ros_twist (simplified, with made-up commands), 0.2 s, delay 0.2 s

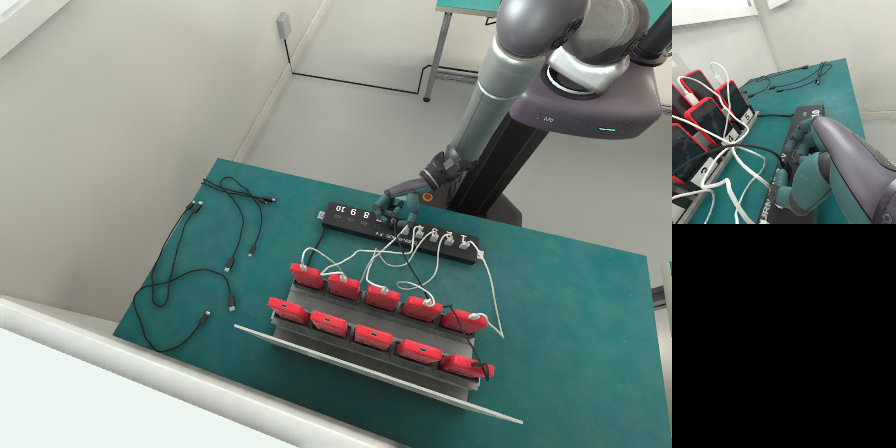R 433 -318 58, 82 -4 -57, -3 -100 2, 13, tips 17 27 106, 18 67 107, 6 43 74, -10 40 68, -22 39 59. Base. Camera 792 -313 754, -42 -18 -89, -29 96 -6

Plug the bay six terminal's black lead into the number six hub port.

twist: {linear: {x: 0.000, y: 0.000, z: 0.000}, angular: {x: 0.00, y: 0.00, z: 0.00}}
gripper: {position: 0.008}
thumb: {thumb_x: 0.002, thumb_y: 0.026, thumb_z: -0.001}
index: {index_x: 0.000, index_y: -0.024, index_z: 0.000}
middle: {middle_x: 0.000, middle_y: 0.000, middle_z: 0.000}
ring: {ring_x: 0.000, ring_y: 0.000, ring_z: 0.000}
little: {little_x: 0.000, little_y: 0.000, little_z: 0.000}
cmd_vel: {linear: {x: 0.000, y: 0.000}, angular: {z: 0.00}}
